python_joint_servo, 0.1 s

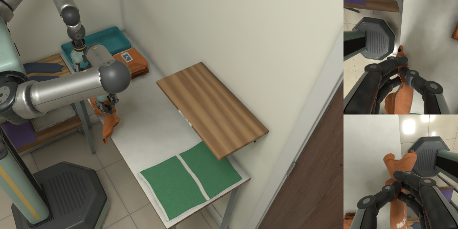R joints 113 29 -119 129 -65 7 2, 388 -129 990, -3 -1 -100, -100 -5 4, 0, tips 0 -9 144, 23 -4 144, 0 8 149, -23 -2 145. L joints 111 33 -117 131 -67 6 9, 376 136 991, -4 0 -100, 100 7 -4, 1, tips 0 8 145, 23 3 144, 0 -11 148, -23 -3 146. Torso joints 794. Base. Camera 175 -1086 2130, 30 54 -78, 88 -48 1
right.servo_j([1.973, 0.515, -2.075, 2.247, -1.133, 0.126, 0.041])
right.gripper.move(0.000)
right.move_thumb(0.000, -0.009, 0.144)
right.move_index(0.023, -0.004, 0.144)
right.move_middle(0.000, 0.008, 0.149)
right.move_ring(-0.023, -0.002, 0.145)
left.servo_j([1.944, 0.571, -2.038, 2.290, -1.166, 0.112, 0.157])
left.gripper.move(0.001)
left.move_thumb(0.000, 0.008, 0.145)
left.move_index(0.023, 0.003, 0.144)
left.move_middle(0.000, -0.011, 0.148)
left.move_ring(-0.023, -0.003, 0.146)
torso.move(0.794)
base.move(0.000, 0.000, 0.000)

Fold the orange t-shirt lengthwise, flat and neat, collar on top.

right.servo_j([1.932, 0.495, -2.097, 2.190, -1.118, 0.079, 0.003])
right.move_thumb(0.000, 0.002, 0.140)
right.move_middle(0.000, -0.005, 0.143)
right.move_ring(-0.023, -0.004, 0.144)
left.servo_j([1.905, 0.565, -2.064, 2.237, -1.152, 0.060, 0.106])
left.gripper.move(0.000)
left.move_thumb(0.000, -0.005, 0.139)
left.move_middle(0.000, 0.001, 0.144)
left.move_ring(-0.023, 0.001, 0.144)
